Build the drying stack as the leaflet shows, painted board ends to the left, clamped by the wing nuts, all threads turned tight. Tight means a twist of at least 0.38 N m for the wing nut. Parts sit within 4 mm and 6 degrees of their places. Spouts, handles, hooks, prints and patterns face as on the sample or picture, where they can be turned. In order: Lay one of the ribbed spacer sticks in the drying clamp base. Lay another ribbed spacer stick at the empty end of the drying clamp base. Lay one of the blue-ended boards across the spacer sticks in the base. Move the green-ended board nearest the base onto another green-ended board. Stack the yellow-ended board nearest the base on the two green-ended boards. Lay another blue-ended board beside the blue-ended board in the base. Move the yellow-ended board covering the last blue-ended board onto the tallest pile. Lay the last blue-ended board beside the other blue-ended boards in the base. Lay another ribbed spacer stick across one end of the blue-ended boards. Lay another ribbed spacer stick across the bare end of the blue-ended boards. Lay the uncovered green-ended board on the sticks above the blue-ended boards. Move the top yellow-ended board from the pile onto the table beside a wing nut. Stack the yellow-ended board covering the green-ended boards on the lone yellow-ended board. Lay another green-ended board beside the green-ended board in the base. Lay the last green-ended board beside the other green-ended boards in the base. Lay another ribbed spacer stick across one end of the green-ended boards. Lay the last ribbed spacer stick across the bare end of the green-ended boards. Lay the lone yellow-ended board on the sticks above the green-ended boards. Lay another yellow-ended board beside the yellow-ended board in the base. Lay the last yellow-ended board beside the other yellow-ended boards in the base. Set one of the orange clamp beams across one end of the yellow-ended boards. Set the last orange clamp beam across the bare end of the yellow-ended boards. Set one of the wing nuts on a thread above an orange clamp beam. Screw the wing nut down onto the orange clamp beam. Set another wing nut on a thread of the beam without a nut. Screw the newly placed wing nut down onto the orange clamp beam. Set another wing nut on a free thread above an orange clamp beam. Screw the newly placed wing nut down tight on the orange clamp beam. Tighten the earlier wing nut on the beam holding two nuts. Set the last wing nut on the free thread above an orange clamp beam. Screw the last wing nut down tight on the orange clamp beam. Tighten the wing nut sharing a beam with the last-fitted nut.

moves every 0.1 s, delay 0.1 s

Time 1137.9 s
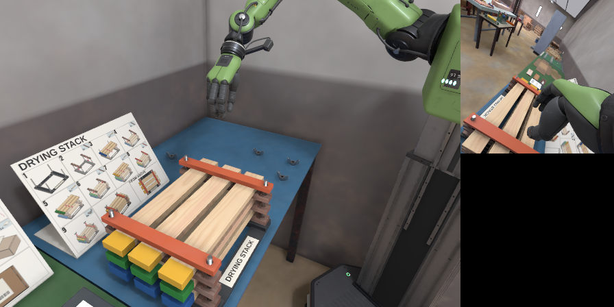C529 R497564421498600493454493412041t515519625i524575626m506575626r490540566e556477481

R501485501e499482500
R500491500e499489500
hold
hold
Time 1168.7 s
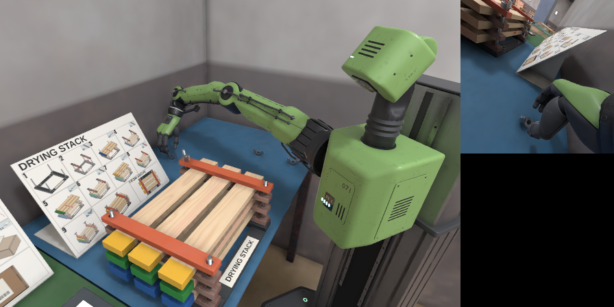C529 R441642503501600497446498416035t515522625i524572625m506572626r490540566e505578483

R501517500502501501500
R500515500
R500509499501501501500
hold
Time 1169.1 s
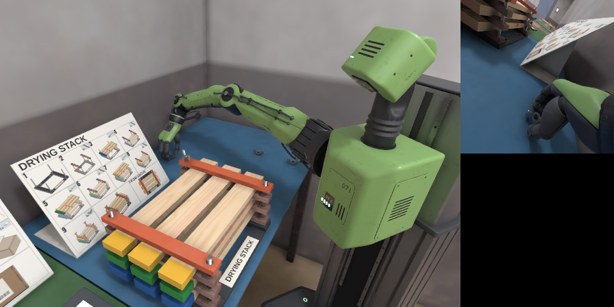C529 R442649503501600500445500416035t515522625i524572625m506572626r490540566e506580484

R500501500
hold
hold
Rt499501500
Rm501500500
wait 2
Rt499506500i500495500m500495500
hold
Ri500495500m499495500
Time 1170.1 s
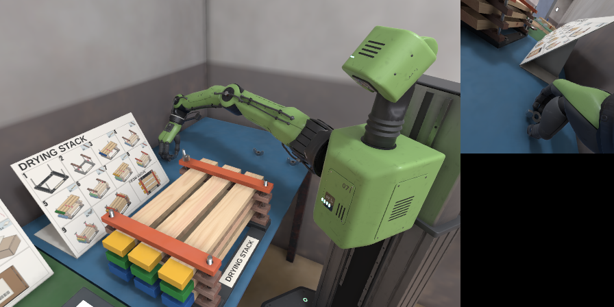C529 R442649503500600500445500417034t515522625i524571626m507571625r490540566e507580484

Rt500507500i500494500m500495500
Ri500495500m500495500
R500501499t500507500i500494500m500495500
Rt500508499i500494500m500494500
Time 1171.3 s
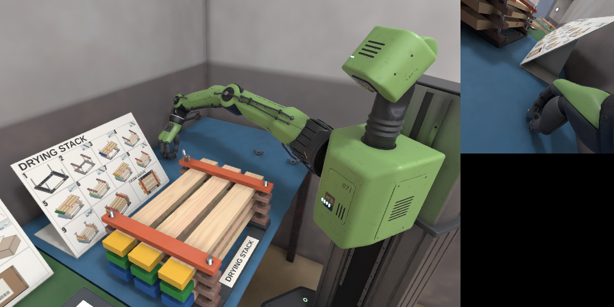C529 R442649503500600500445500417015t515530625i524559626m506561625r490540562e506580484

Rr500500497
hold
R500500499m500494498r500501497
R500497499e501497501
R500493500e501493501
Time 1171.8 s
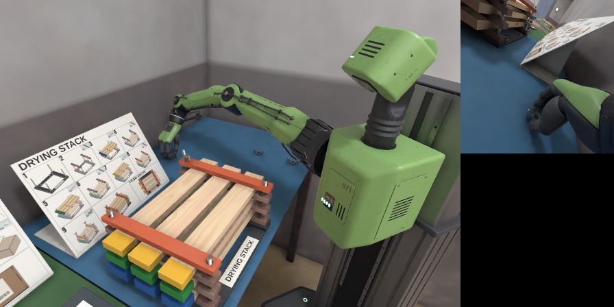C529 R441649503500600500445500417015t515531625i524559625m506561626r490541558e506580484

R501488500t500509498i500496499m500495498r500501499e501489501
R501484499e500485500
R500481499e500481500
R500478499t500511497i499495498e500479500
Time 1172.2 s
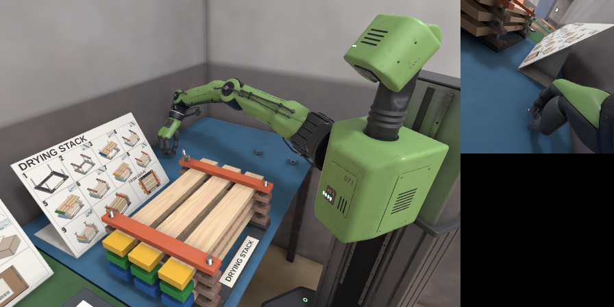C529 R441643503500600500445500417015t515530625i524559626m506561626r490542557e507575484

R500474500t500512496m500494497r500501499e500478500
R501471500e499477499
R501473499t501512497e500477500
R500476499m500493498e500478500
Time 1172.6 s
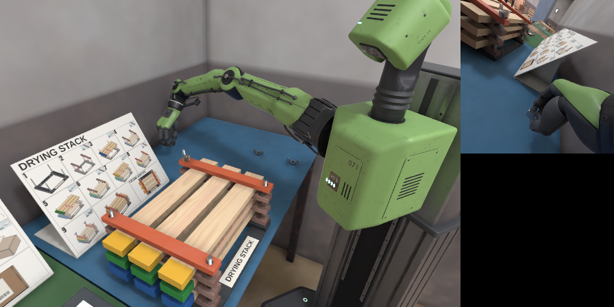C529 R441632503500600499445500417015t514531624i524559625m506562625r490543556e506565484

R500477499e500478500
R501477499e500478500
R501477499e500478500
R501477499e500478500
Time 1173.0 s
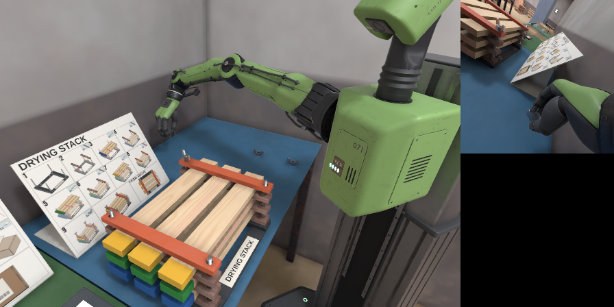C529 R441623503500600499445500417015t514531625i524559625m507562626r490543556e506555484

R501477500e500478500
R501477500e500478500
R501477499e500478500
R501476499e500478500
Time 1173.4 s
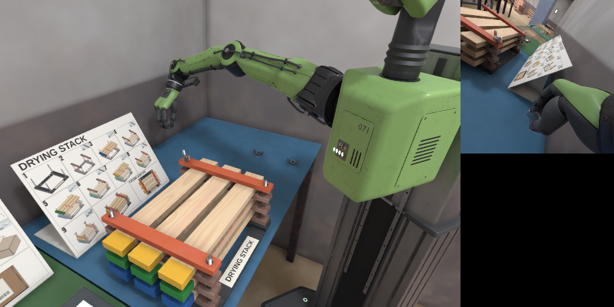C529 R441612503500600500445500417015t515531625i524559625m507562626r490543556e506545484

R500476499e500478500
R500476499e500478500
R501476499e500478500
R501476499e500478500
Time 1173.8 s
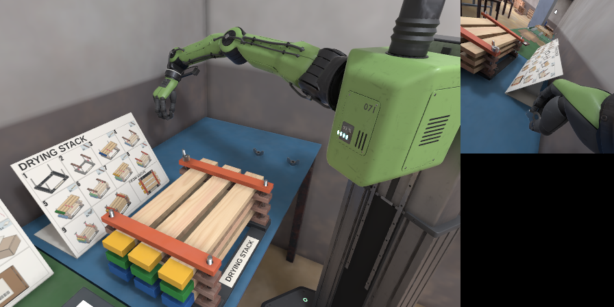C529 R441602503500600500445500417015t515531625i524559625m507562626r490543556e506535484

R501477499e500478500
R501477499t502512497m499493497e500478500
R501476500e500478500
R501477500e500478500
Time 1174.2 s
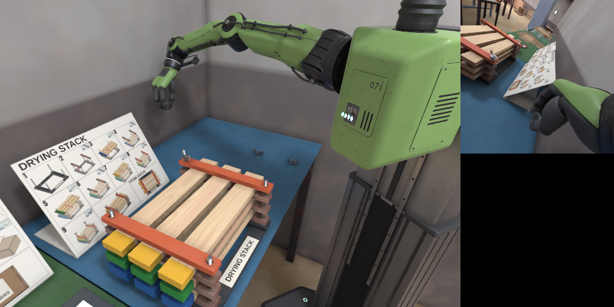C529 R441592503501600499445500417015t515531625i524559625m506561626r490543556e506525484

R501477499e500478500
R501477499e500478500
R500476499e500478500
R500476499e500478500
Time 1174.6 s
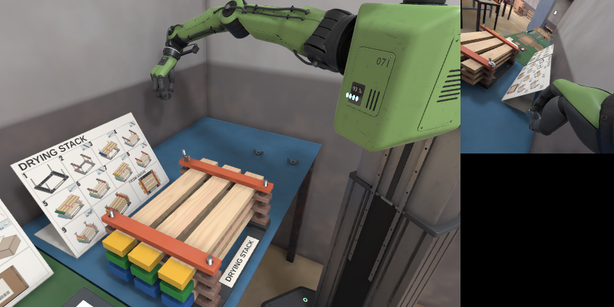C529 R441582503501600500445500417015t515531625i524559625m506561626r490543556e506515484

R501476499e500478500
R501477499e500478500
R501479499e501478500
R501482499e501479501
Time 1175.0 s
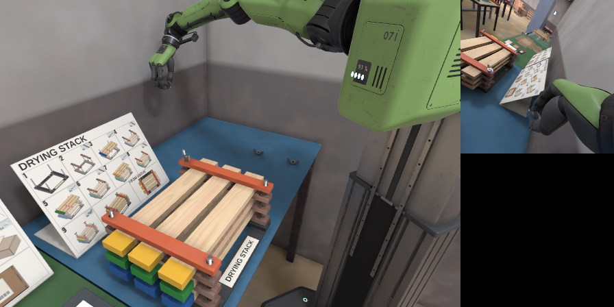C529 R441573503500600499445500417015t515531625i524559625m506561626r490543556e506505484

R501486500e501484501
R500490500e501490500
R500495500e500496500
hold
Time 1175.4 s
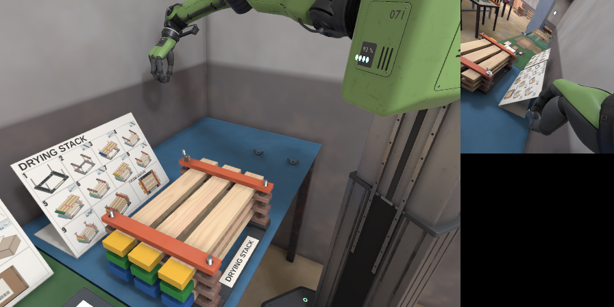C529 R442567503500600500445500417015t515531625i524559625m506561626r490543556e507498484

hold
hold
R502499499499501500500
R504504498497502500500
R509519496495504501500
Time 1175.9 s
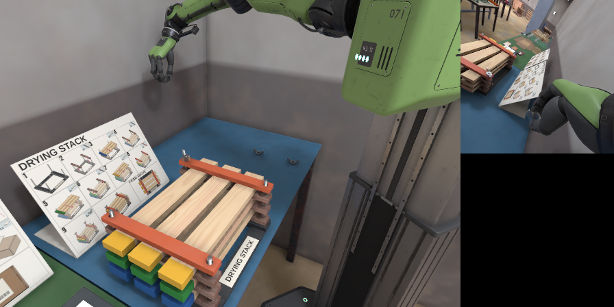C529 R442567503500600499444500417015t515531625i524559625m506561626r490543556e507498485

R514535493493506502500
R516546488492507504500
R515549483493508506500
R512548478494508507500
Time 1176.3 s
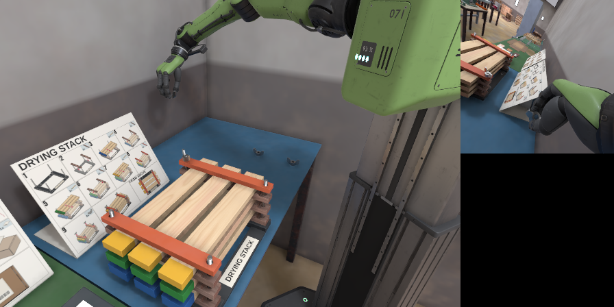C529 R447581499497599490438490422015t515531625i524559625m506561626r490543556e514504490

R510545472494509507500
R506542467495509508500
R502539462496510510500
R498534459497511511500
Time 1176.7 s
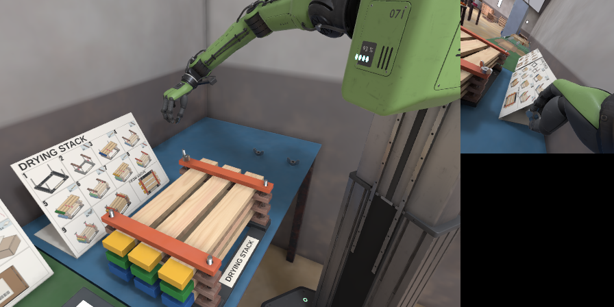C529 R450603485482597482430475433015t515531625i524559625m506561626r490543556e525516494

R494528456498512511500
R489521455499512510500t500512497i498494499m500493497
R486515455500512510500
R484509457501513509500
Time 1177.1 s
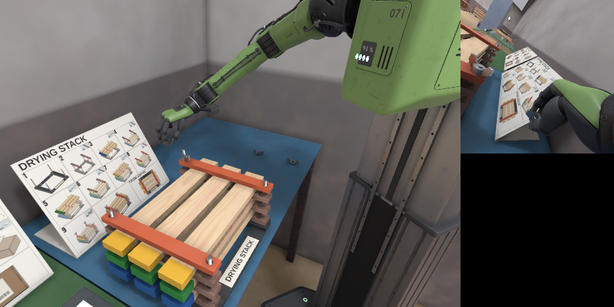C529 R446614466465592485424462447015t515531625i524559626m506561626r490543556e536532494

R482504458501513507500
R481500460501513506500
R480497461502513504500
R480493462503513502500
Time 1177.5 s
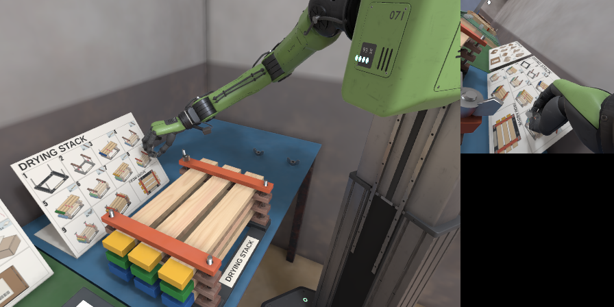C529 R437615449454588494419455462015t515530625i523559626m506561625r490543556e541550486

R482491462502513500500
R483489461502512498500
R485487460501511496500
R487486458501509494500
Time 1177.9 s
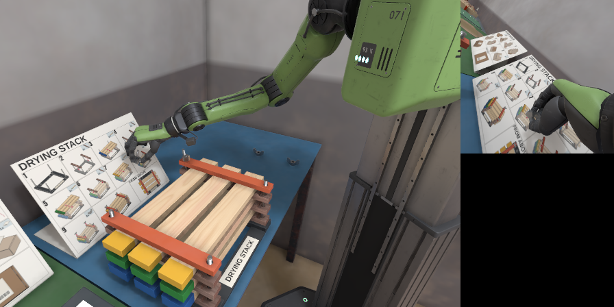C529 R429611433455589506413457476015t515530625i523559626m506561625r490543556e539566471

R490485456500507492500
R493483453499506490500
R496482450499504489500
R500481448498501488500
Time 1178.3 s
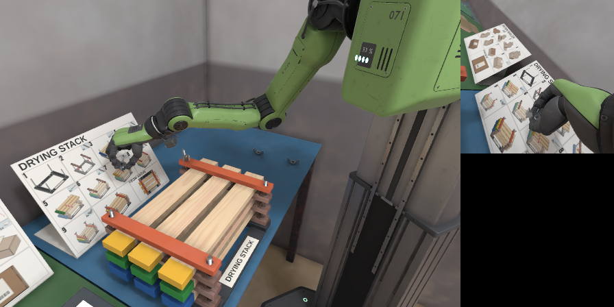C529 R425605414467594510406468486015t515530625i523559626m506561625r490543556e530577450

R503481448498499487500
R506482448497497487500
R508483449497495488500
R511486451497494489500
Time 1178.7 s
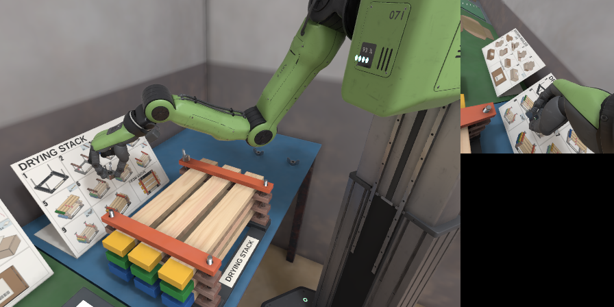C529 R427597391485599505402486484015t515530625i523559626m506561625r490543556e520579427

R512491455497494490500
R510499466497495492500
R508506478498497495500
R505511489499498497500
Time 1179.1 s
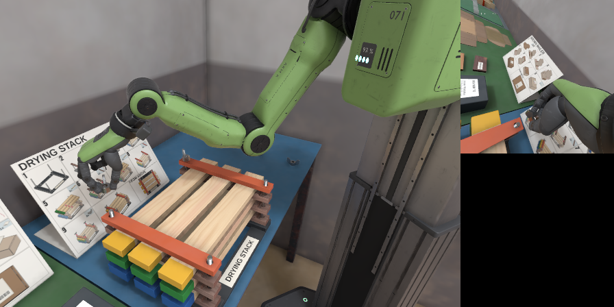C529 R432595374497600501403498477015t515530625i523559626m506561625r490543556e516578411

R503511495
R502507498
hold
R500500500500500500500
